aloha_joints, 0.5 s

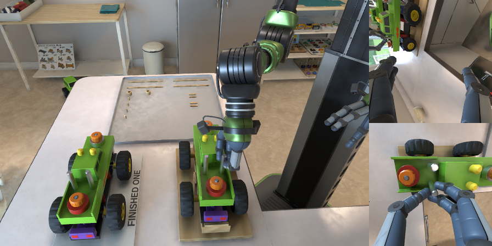R joints -22 26 83 16 -80 144, 613 10 1098, 0 -15 -99, -53 -84 12, 0, tips 0 -9 143, 12 16 147, -12 0 142. L joints -21 -40 145 0 -100 1, 299 141 1100, 65 -24 -72, -68 25 -69, 126, tips 0 75 145, 12 -74 147, -12 -74 147. Torso joints 831. Base. Camera 965 287 1567, -49 -61 -63, -78 63 0
[-0.361, -0.705, 2.524, -0.003, -1.749, 0.011, 1.00, 0.000, 0.075, 0.145, 0.012, -0.074, 0.147, -0.012, -0.074, 0.147, -0.392, 0.450, 1.455, 0.271, -1.391, 2.514, 0.00, 0.000, -0.009, 0.143, 0.012, 0.016, 0.147, -0.012, 0.000, 0.142, 0.831, 0.000, 0.000, 0.000]

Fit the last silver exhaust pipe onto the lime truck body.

[-0.363, -0.707, 2.524, -0.003, -1.747, 0.013, 1.00, 0.000, 0.075, 0.145, 0.012, -0.074, 0.147, -0.012, -0.074, 0.147, -0.381, 0.422, 1.627, 0.293, -1.515, 2.549, 0.22, 0.000, -0.025, 0.145, 0.012, 0.026, 0.147, -0.012, 0.024, 0.146, 0.831, 0.000, 0.000, 0.000]
